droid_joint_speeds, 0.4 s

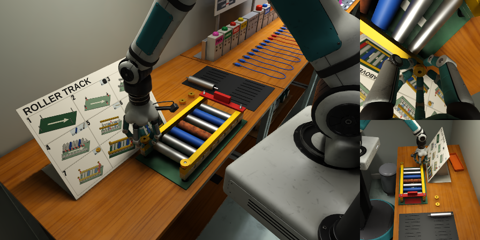R joints -22 34 112 0 34 -67, 513 183 82, 0 0 -100, 3 100 0, 36, tips 0 -26 146, 25 -8 146, 15 21 146, -15 21 147, -25 -8 147. Torso joints 780. Base. Camera -41 501 662, 60 -50 -63, -65 -76 -1

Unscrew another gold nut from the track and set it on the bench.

[0.00, 0.00, 0.00, -0.01, 0.00, 2.02, 0.77, 0.000, 0.000, 0.000, 0.000, 0.000, 0.000, 0.000, 0.000, 0.000, 0.000, 0.000, 0.000, 0.000, 0.000, 0.000, 0.000, 0.000, 0.000, 0.000]
